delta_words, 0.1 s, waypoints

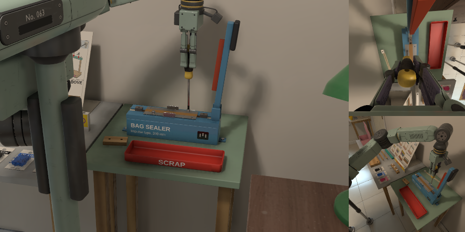R 56 399 1279, 1 100 1, -26 1 -97, 30. Base. Camera 642, 1 41 91, 100 -3 0

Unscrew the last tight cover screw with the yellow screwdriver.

R down 3 away 2 ccw 27 close 30 B500500500
